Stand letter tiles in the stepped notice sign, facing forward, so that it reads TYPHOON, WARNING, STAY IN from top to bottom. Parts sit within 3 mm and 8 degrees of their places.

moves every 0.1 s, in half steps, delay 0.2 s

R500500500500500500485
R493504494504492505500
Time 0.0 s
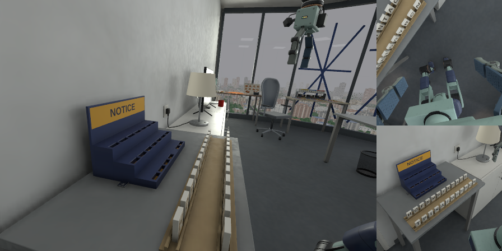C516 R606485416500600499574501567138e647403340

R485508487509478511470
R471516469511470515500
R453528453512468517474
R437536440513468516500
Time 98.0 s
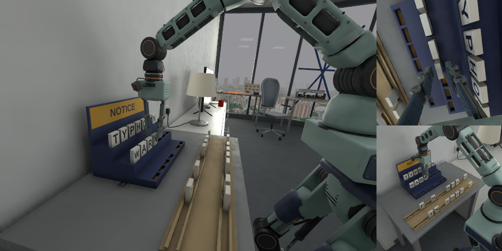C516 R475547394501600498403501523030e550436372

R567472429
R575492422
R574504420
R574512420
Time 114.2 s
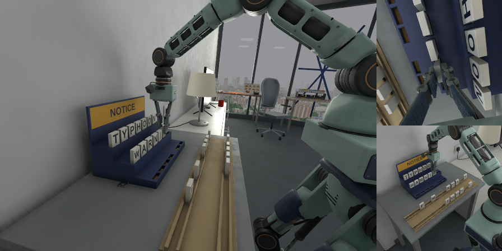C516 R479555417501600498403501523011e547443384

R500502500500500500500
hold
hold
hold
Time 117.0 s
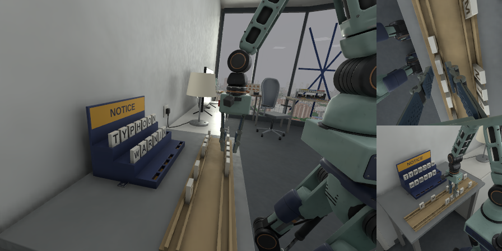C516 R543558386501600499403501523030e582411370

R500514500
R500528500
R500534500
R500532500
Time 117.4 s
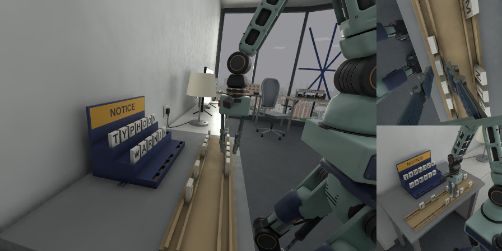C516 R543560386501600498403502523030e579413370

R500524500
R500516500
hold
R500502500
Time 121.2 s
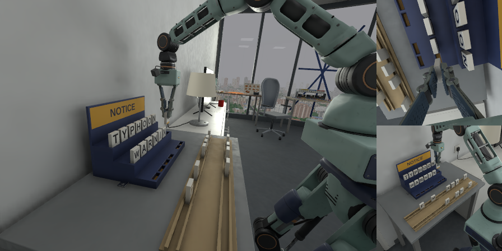C516 R481540429501600498403501523011e552439388

R501540497
R499550498
R500548500
R500540500
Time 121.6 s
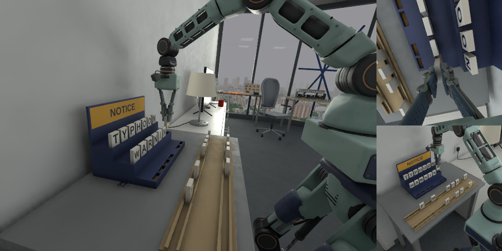C516 R482547428501600498403502523011e550442389

R500530500
R500522500
R502516499
hold
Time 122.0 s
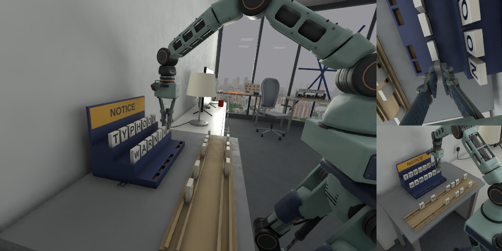C516 R481554428501600498403501523011e548445390

R500504500
hold
hold
R500504500500500500519
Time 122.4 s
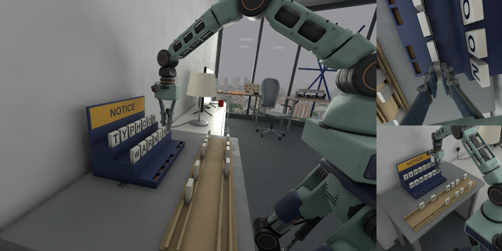C516 R482555428501600498403501523011e548445390

hold
hold
hold
hold
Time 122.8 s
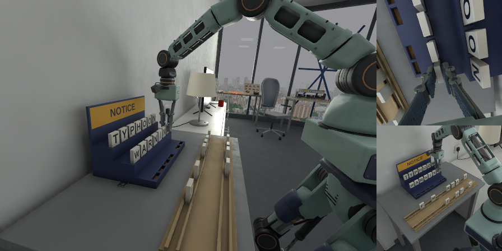C516 R481555428501600498403501523029e548445390

hold
R500488500
R500468500
R509450505e513476490
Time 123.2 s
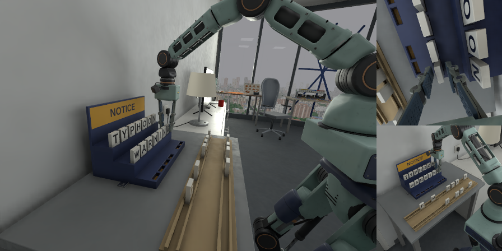C516 R482554428501600498403501523030e548445390

R523442512
R544448522
R569464538
R583484545
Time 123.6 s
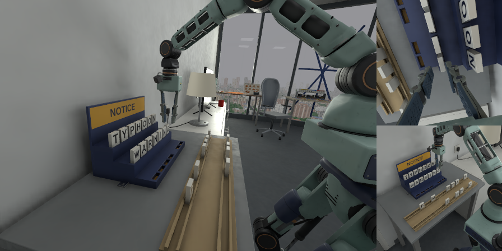C516 R487543431500600498403501523030e554437388

R586498548
R587508545
R587514545
R588520547
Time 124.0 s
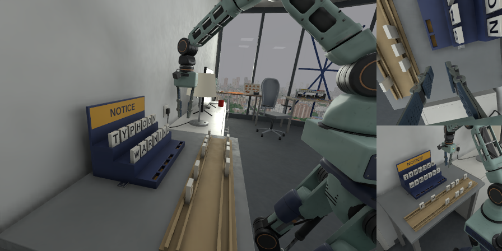C516 R505542441500600498403500523030e563429392

R585526546
R584534542501500497500
R578540540e512504523
R563542534
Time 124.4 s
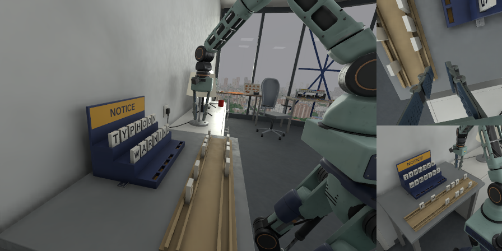C516 R524547450500600498403501523030e570426398

R540540522
R523534512
R508522503
R500512500
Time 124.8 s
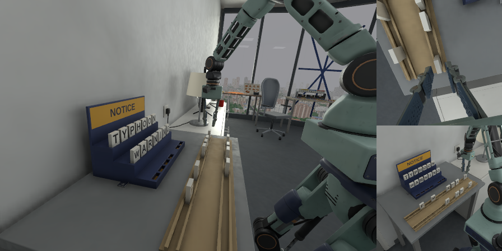C516 R534556456501600498403501523030e571429403

R500504500
hold
hold
R499514498
R499528498
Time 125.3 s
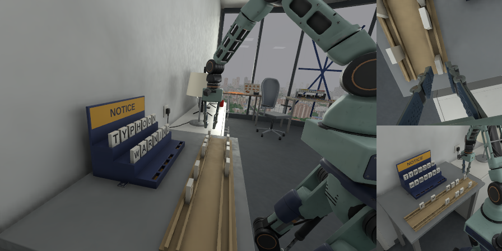C516 R534558456501600499403501523030e570429403

R502534499
R501530502
R500524500
R500516500
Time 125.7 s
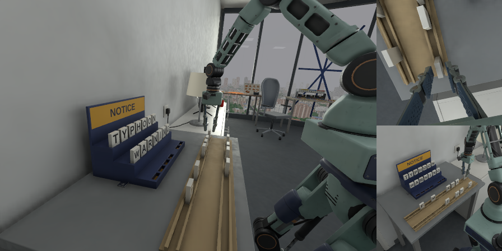C516 R534563456501600499403501523030e568432405

R500506500
R500502500
R500500500500500500470
hold
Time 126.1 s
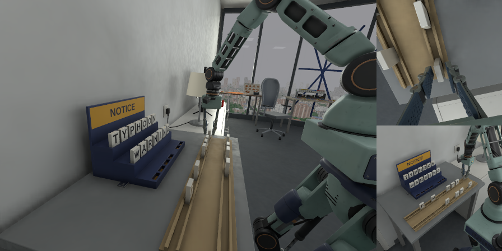C516 R534566456501600499403501523030e568434406

hold
hold
hold
hold
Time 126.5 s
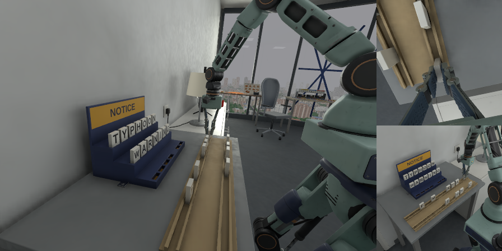C516 R534566456501600499403501523011e568434406

hold
hold
R500478500
R498452496
R489434481
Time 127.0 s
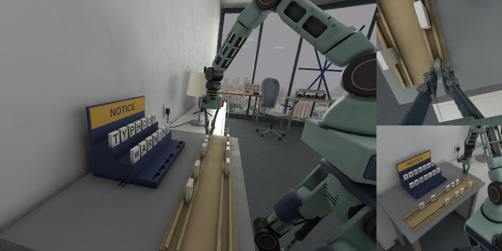C516 R534566456501600499403502523011e568433405

R481430460
R469440439
R460452424e501470443
R454464415e497478443
